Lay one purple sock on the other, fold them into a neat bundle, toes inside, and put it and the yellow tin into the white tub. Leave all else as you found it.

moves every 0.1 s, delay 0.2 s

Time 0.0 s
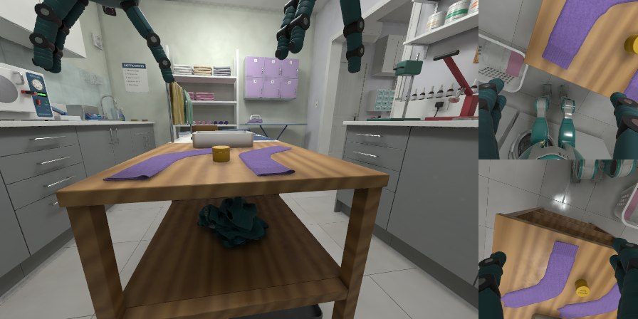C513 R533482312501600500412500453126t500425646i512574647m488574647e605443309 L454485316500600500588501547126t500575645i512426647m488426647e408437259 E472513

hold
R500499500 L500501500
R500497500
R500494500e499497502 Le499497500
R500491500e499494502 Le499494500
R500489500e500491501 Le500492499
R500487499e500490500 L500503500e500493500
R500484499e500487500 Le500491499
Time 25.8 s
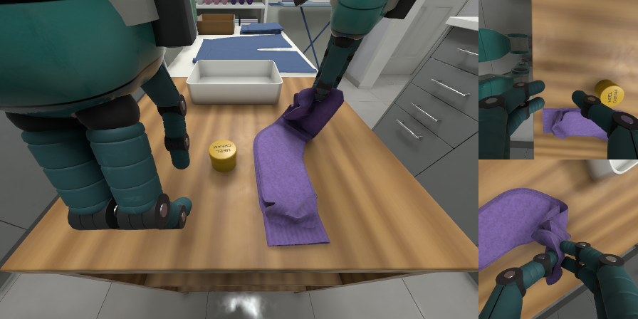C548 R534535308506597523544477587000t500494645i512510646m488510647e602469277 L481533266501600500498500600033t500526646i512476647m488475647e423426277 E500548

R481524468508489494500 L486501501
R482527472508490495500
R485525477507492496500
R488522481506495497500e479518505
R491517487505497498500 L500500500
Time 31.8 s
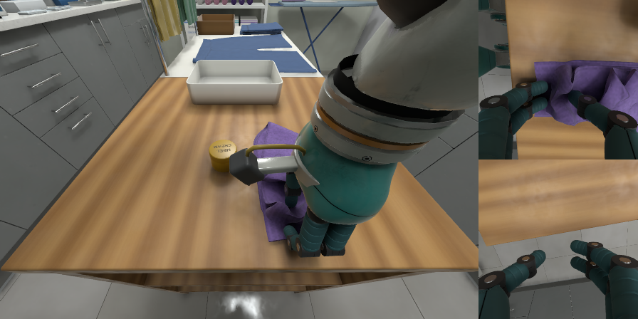C548 R575526301500600500513500599030t500476645i512523646m488523646e629457251 L520556268500600505497495600022t500520646i512481647m488480647e468447283 E500548

L499503506502500500500t500495500i500505500m500505500
L499503505t500495500i500504500m500505500
L499503505t500495500i500504500m500505500
L499502505501500501500t500495500i500504500m500505500
L499503505t500495500i500504500m500505500
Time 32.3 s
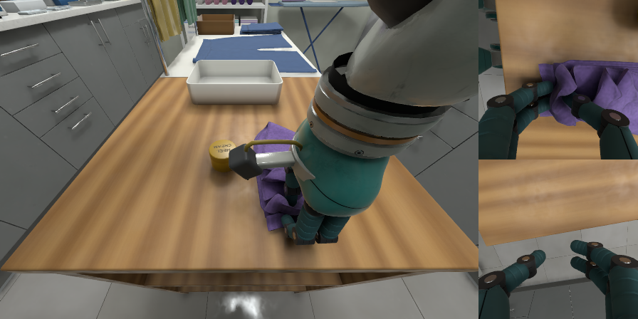C548 R575526301500600500513500599030t500476645i512523646m488523646e629456251 L520556270500600506497494600008t500512646i512487646m488487647e468447283 E500548

L499503505502499500500t500495500i500505500m500505500
Lt500494500i500505500m500503500
Lt500499500i500505500m500501500
Lt500495498i500503499m500504499
Lt500489495i500508497m500509497
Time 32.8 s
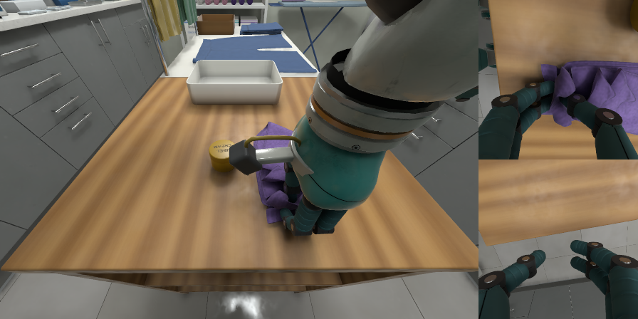C548 R575526301500600500513500599030t500476645i512523646m488523646e629456251 L520556271500600508496492600003t500509646i512489647m488489647e468447283 E500548

Lt500484492i500512495m500514495
Lt500482491i500513494m500515494
L499503501
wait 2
Rt500494500i500506500m500506500 L499494504498501501500
Rt500485500i500515500m500515500 L499485507495502501500
Rt500478500i500522500m500522500 L499477512493502501500
Rt500475500i500526500m500526500 L500473516492502501500
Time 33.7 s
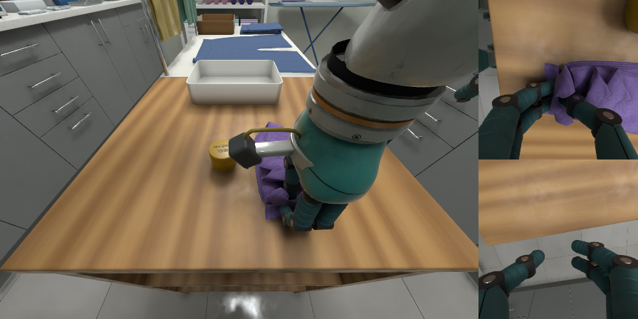C548 R575526301500600500513500599042t500470645i512529646m488529647e629456251 L520553273500600505498495600000t500508646i512490647m488491647e465445284 E500548

Rt500477500i500527500m500527500 L500474524490503501500
Rt500473500i500525500m500527500 L500478531488505501500
Ri500520499m500517500 L500485537487505501500
Rt500489500i500512499m500512499 L501493540488505500500
Rt500494499 L501503540488505500500
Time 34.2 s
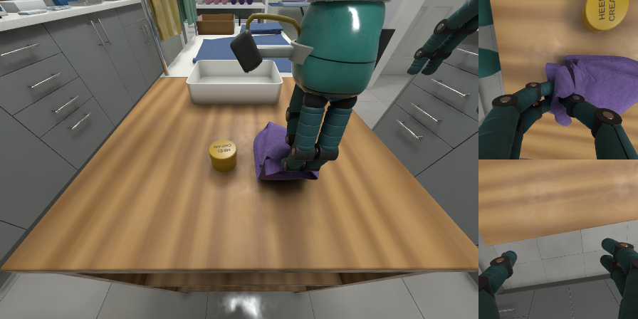C548 R575526301500600500513500599121t500430646i512568647m488568647e629456251 L520541286498599486504514599000t500507646i512490647m488491647e456448286 E500548

Rt500497499i500502500 L500511538488505501500
L500515532489504501500
L500515526492502500500
L501513519495501500500
L500510513496501500500
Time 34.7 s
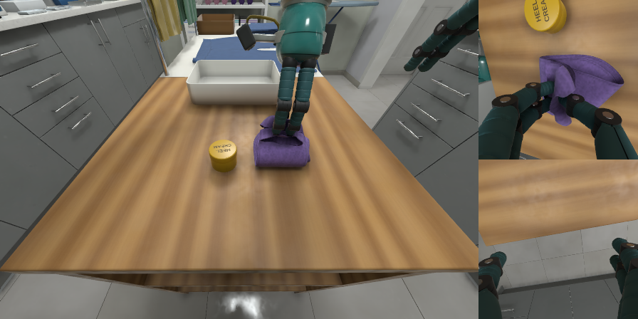C548 R575526301500600500513500599126t500425645i512574646m488574646e629456251 L521546304495594466511534593000t500507646i512489647m488490647e464465285 E500548

hold
L500502502
hold
hold
hold
L500500504502500500500t500484492
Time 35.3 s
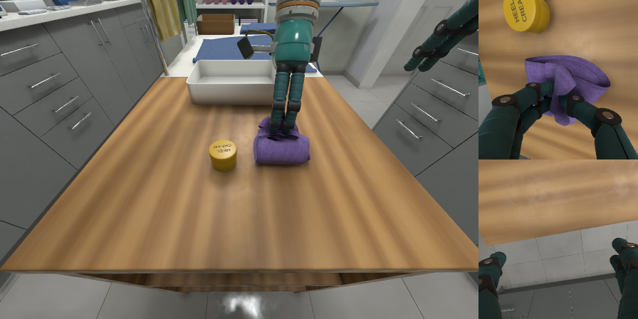C548 R575526301500600500513500599126t500425645i512574646m488574646e629456251 L521548307495593463512538592000t500507646i512490647m488490647e469471283 E500548

L501499507504500500500t500490494i500508496m500509495
L501498508505500500500t500504498i500497499m500497498
L501497508505500499500t500516500i500488500m500487499
L501487508507501499500t500519500i500485500m500485500
R498500500 L498475509510502498500t500515501m500487501
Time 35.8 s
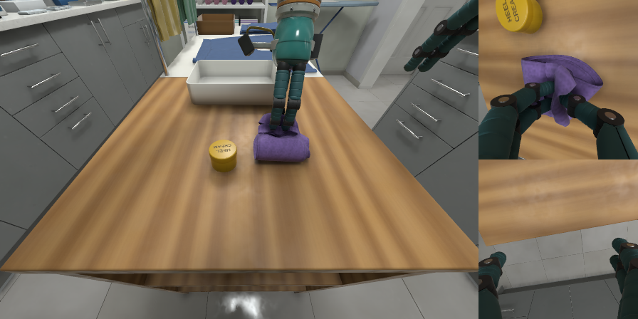C548 R575526301500600500513500599126t500425645i512574646m488574646e629456251 L521547311496595469512532594009t500512645i512486646m488487646e469469284 E500548

R488500500 L487466508512509497500t500507500i500494500m500494500
R475501501 L474466504512516496500t500502500i500498500m500498500
R461502502e481505525 L464475499509522496500
R452502503e474506531 L458487494505526497500
R448502502e470508534 L456493491503527498500
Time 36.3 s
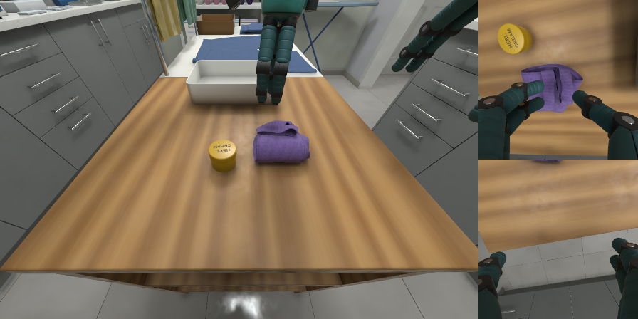C548 R565527302500600500513500599126t500425645i512574646m488574646e624458257 L512533314497599488534512593035t500527645i512475646m488475646e451451287 E500548

R448503502e467509533 L455495491502527498500
R448502502501499500500 L455494491502527498500
R448500502 L456493492503527498500
R448505501 L456496491502527499500
R451507502 L455495491502527499500
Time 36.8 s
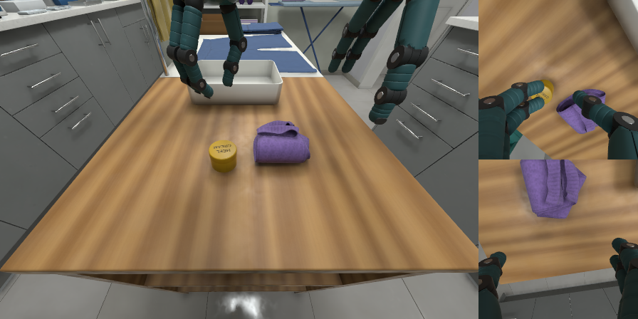C548 R538528303500600500512500599126t500425645i512574646m488574646e606463274 L488530309498600495575505565035t500527645i512475646m488475646e425444284 E500548

R463512501 L455494491502527498500e456491481
R476516501 L457494491502526498500
R489516500 L466495493502521499500
R497512500 L476497495501515500500
R500507500500500500500 L487499497500508500500
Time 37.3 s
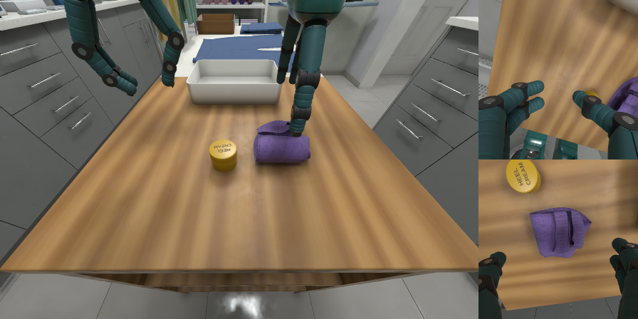C548 R520534303500600500512500599126t500425645i512574646m488574646e592468282 L466526304500600500597500524035t500527645i512475646m488475646e403440274 E500548

hold
hold
hold
R502511504 L500500500500500500500
R502522507
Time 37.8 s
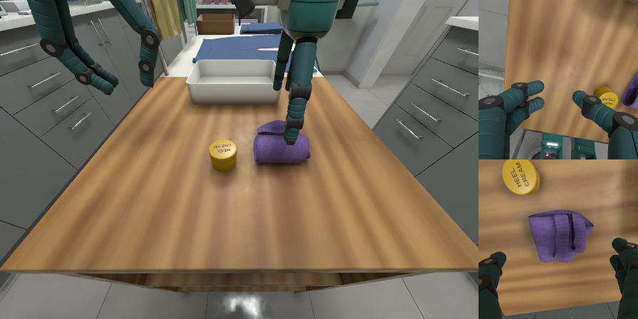C548 R520535303500600500512500599126t500425645i512574646m488574646e591469282 L462526304500600500599500517035t500527645i512475646m488475646e400440272 E500548

R502532506e498514499
R501534504e497515499
R501531502e497515498
R501524501
R500516501
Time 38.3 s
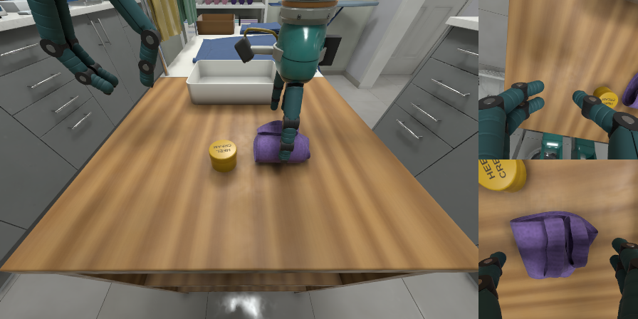C548 R521551305500600500512500599126t500425645i512574646m488574646e590477281 L462526304500600500599500517035t500527645i512475646m488475646e400440272 E500548

R500512500
R500506500
hold
hold
Rt500505500i500495500m500495500
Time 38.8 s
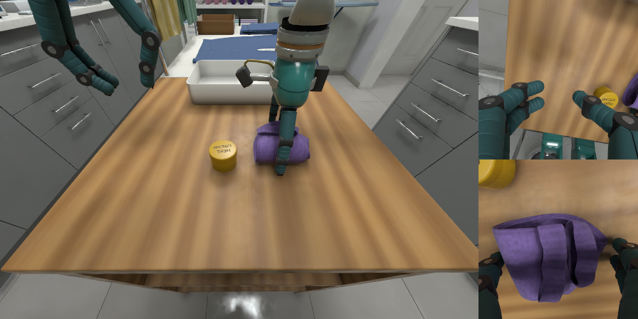C548 R521556305500600500512500599126t500425645i512574646m488574646e589480281 L462526304500600500599500517035t500527645i512475646m488475646e400440272 E500548

R500499499t500513500i500488500m500488500
Rt500513500i500488500m500488500
Rt500510500i500489500m500489500
Rt500506500i500489500m500489500
Rt500505500i500488500m500489500
Rt500505500i500488500m500489500
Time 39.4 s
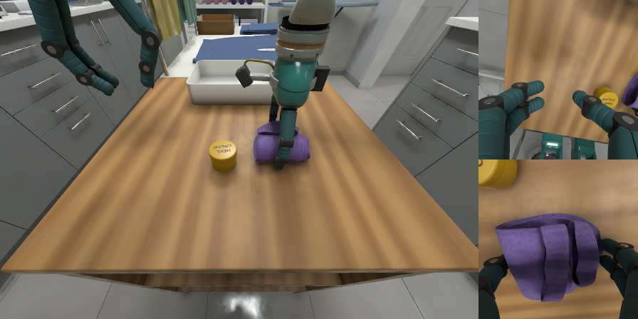C548 R521556305500600500512500599099t500441646i512557647m488557647e589480281 L462526304500600500599500517035t500527645i512475646m488475646e400440272 E500548

Rt500506500i500488500m500489500
Rt500508500i500488500m500488500
Rt500509500i500488500m500488500
Rt500509500i500488500m500488500
Rt500509500i500488500m500488500
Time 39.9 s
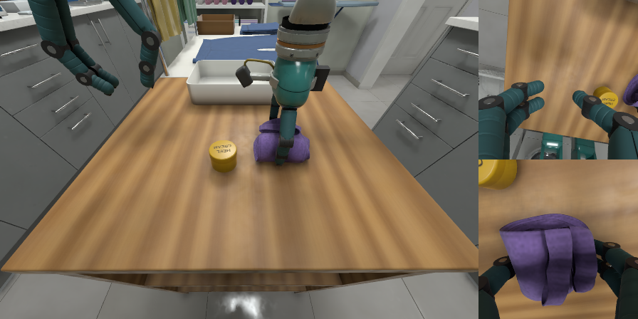C548 R521556305500600500512500599072t500450646i512539647m488540647e589480281 L462526304500600500599500517035t500527645i512475646m488475646e400440272 E500548

Rt500509500i500488500m500488500
Rt500511500i500495500m500495500
Rt500512500i500495500m500495500
Rt500512500
Rt500502499i500497499m500497499
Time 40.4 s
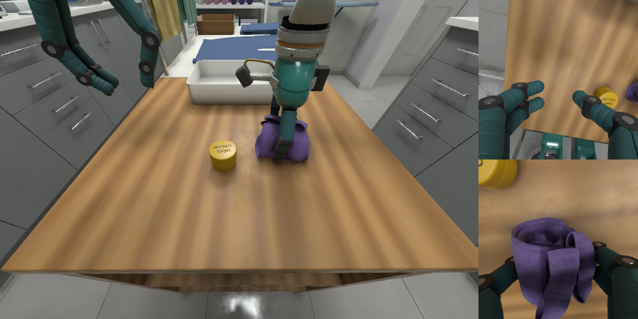C548 R521556305500600500512500599046t500464646i512527647m488527647e589480281 L462526304500600500599500517035t500527645i512475646m488475646e400440272 E500548

Rt500508498i500490498m500491498
Rt500513496i500486496m500486496
Rt500516496i500486496m500486496
Rt500513497i500489497m500489497
Rt500506499i500494499m500494499
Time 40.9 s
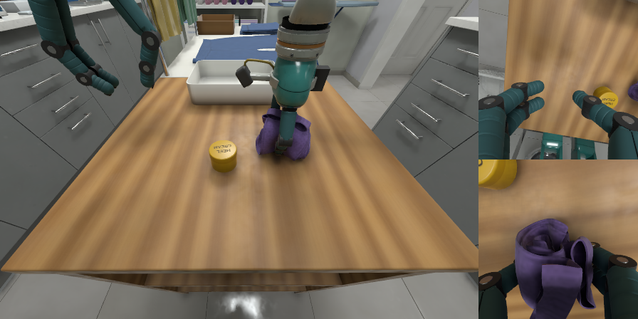C548 R521556305500600500512500599022t500477643i512516644m488516644e589480281 L462526304500600500599500517035t500527645i512475646m488475646e400440272 E500548

Rt500502500i500496500m500497500
Rt500501501i500498501m500498501
Rt500500501m500498501
Ri500498500m500498500
Rt500501500m500498500
Ri500498500
Rt500501500i500499500
R500499500500501501500m500499500 Lt500504500i500495500m500495500
R500491501501504501500t500501500 Lt500513500i500487500m500487500
R500482502502507501500 Lt500518500i500482500m500482500
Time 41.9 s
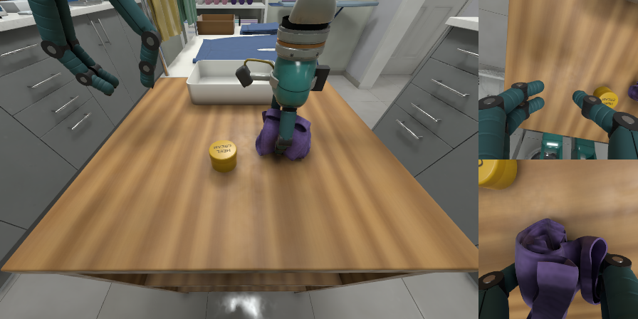C548 R521556305500600500512500599025t500474646i512516647m488516647e589480281 L462526304500600500599500517035t500527645i512475646m488475646e400440272 E500548

R499471503503511502500 Lt500514500
R498464504503514503500
R498459509504518504500
R497460515505522504500
R496469522506524504500e499484503
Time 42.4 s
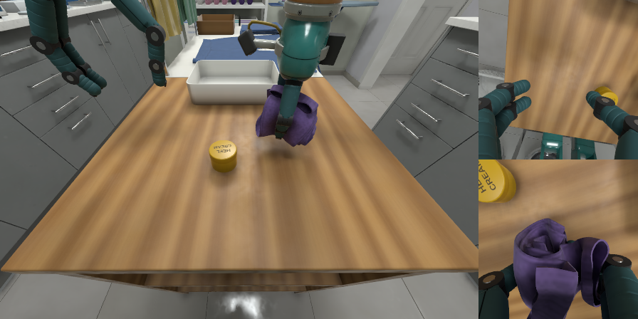C548 R520542307497600505531496595026t500473646i512516647m488516647e593473281 L462526304500600500599500517071t500545645i512457646m488457647e400440272 E500548

R494479528506525505500e494489504 L502500500
R493489533506525505500 L509501497502501500500
R492494536507525505500 L519501493504503501500
R493499537507525504500 L530503488506505501500
R493500538507524504500 L538503485507506501500
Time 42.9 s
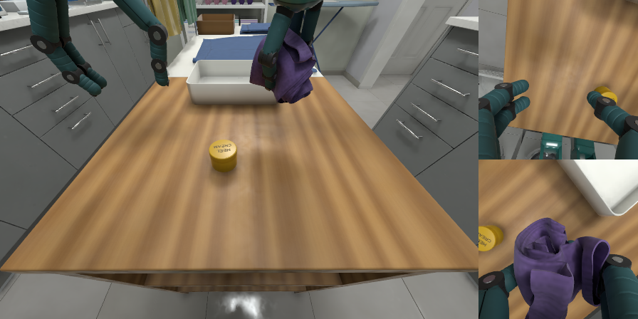C548 R518530322494598518570492571026t500474646i512516647m488516647e589468283 L465526303500600502599499516072t500545645i512456646m488456646e402440274 E500548

R492500539507524505500 L541503484507506501500e533496515
R492499539507525505500 L541505484507506500500e536497515
R492499538507525505500 L540508484507506500500
R492500537507524504500 L537513485507505500500
R492499538507524504500e467499504 L527516490505504500500
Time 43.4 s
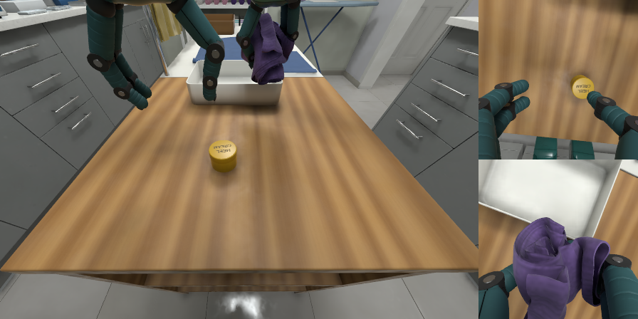C548 R513529343497595531595493531026t500474646i512516647m488516647e577471286 L485529295499599515600500505072t500545645i512456646m488456646e420439282 E500548

R492499537507524504500e464498503 L515519494503502500500
R493499531506520504500e468500502 L505517498501501500500
R494501521504514503500e475501500 L501512499
R498499512503507501500 L500505500
hold
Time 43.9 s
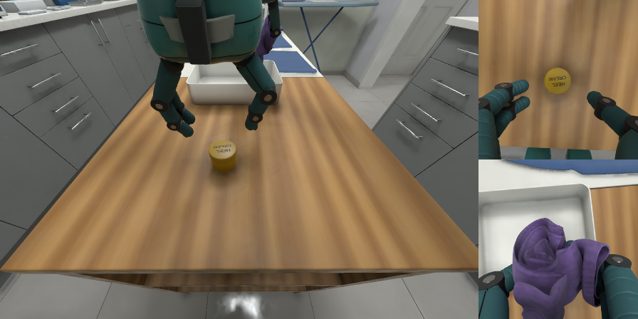C548 R510530362505592539599499489026t500474646i512516647m488516647e560471288 L495537291499598521600501500072t500545645i512456646m488456646e429445285 E500548

hold
hold
hold
R499513501
R499526502
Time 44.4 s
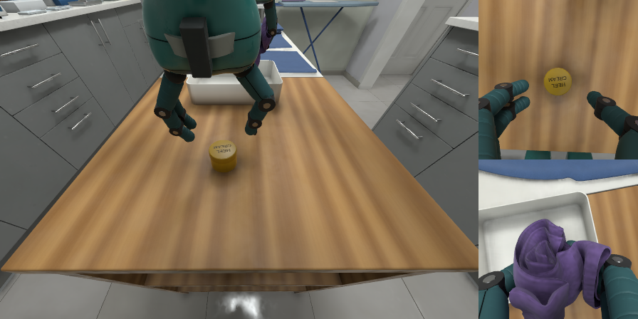C548 R509530364506591541599500486026t500474646i512516647m488516647e559471287 L495538291500598521600500500072t500545645i512456646m488456646e429445285 E500548

R499536503
R500537504
R500534503
R499527503
R499519502
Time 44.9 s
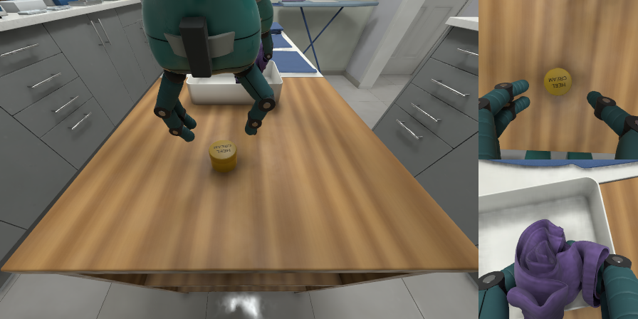C548 R509545365506591540599500486026t500474646i512516647m488516647e553480286 L495538291500598521600500500072t500545645i512456646m488456646e429445285 E500548

R500514501
R500508501
hold
hold
hold
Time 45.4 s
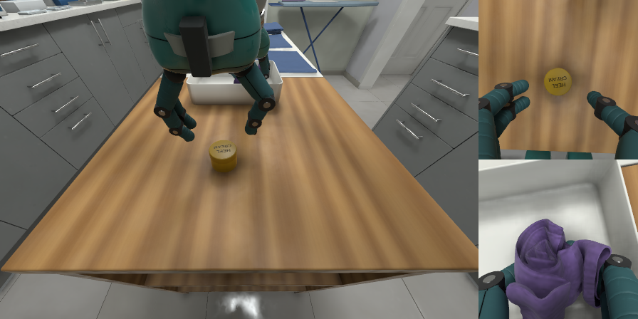C548 R509553366506591541599500486025t500474646i512516647m488516647e550484284 L495538291500598521600500500072t500545645i512456646m488456646e429445285 E500548

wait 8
Rt500500499i500499500m500499500
Rt500492501i500510502m500510502
Rt500478501i500528502m500528502
Rt500472500i500535500m500535500
Rt500478499i500529498m500529498
hold
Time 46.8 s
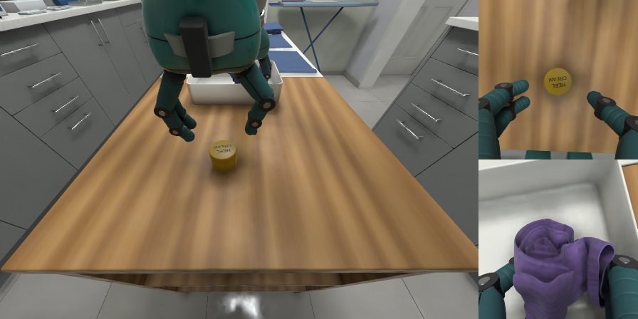C548 R509553366506591541599500486067t500455647i512539649m488539649e550484284 L495538291500598521600500500072t500545645i512456646m488456646e429445285 E500548

hold
Ri500503499m500503499
hold
hold
hold
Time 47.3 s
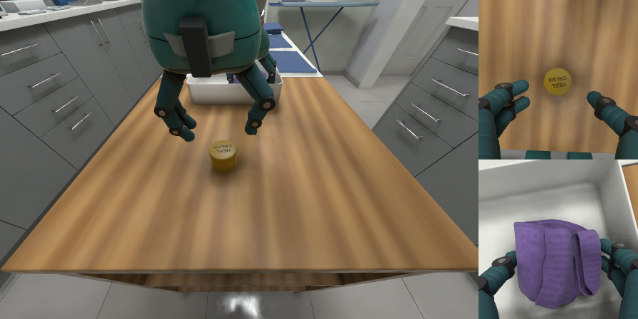C548 R509553366506591541599500486095t500443646i512555647m488555647e550484284 L495538291500598521600500500072t500545645i512456646m488456646e429445285 E500548

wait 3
R500497499
R500488499
R500477499
R500467498e513480506
R501461495499499500500
R506456492498498500500
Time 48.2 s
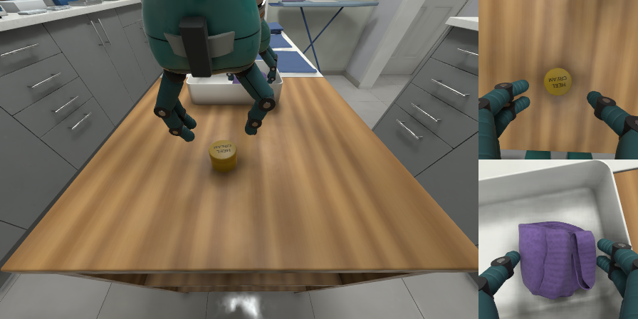C548 R509546365506591541599500486096t500443646i512556646m488556647e554479286 L495538291500598521600500500072t500545645i512456646m488456646e429445285 E500548

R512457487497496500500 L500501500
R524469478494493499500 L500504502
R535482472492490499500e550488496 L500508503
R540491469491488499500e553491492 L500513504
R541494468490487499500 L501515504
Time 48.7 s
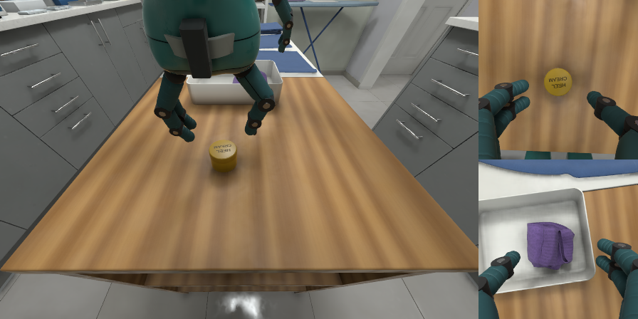C548 R516526357504593536600498494096t500443646i512556646m488556647e573469287 L494539292500598521600500500072t500545645i512456646m488456646e429446285 E500548

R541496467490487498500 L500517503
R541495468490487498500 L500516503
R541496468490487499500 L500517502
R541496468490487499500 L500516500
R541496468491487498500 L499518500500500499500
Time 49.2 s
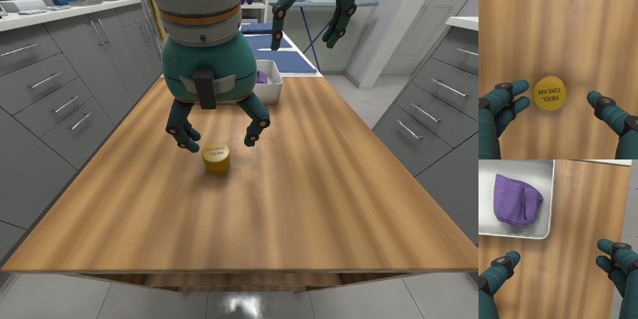C548 R538522340499598522598497518096t500443646i512556646m488556647e598466279 L495547293500598521600500500072t500545645i512456646m488456646e431452286 E500548

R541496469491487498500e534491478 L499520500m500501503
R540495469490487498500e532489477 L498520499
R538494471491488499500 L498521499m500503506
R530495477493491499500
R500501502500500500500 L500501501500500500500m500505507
